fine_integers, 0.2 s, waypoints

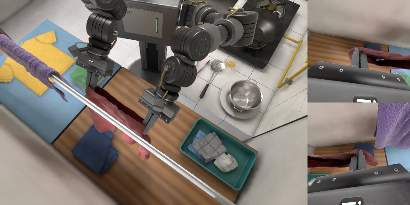R 619 -55 1183, 72 -17 -67, -26 -97 -3, 2. L 710 161 1184, 66 -33 -67, -44 -90 0, 2. Base. Camera 841 224 1751, -37 -9 -93, -22 98 -1
61852,-5510,118338,27771,-3832,12427,204,70977,16143,118381,26452,-6189,11693,203,0,0,0

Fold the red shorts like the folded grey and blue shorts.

61830,-5518,118359,27760,-3809,12432,0,70976,16130,118376,26444,-6169,11697,0,10,0,-1
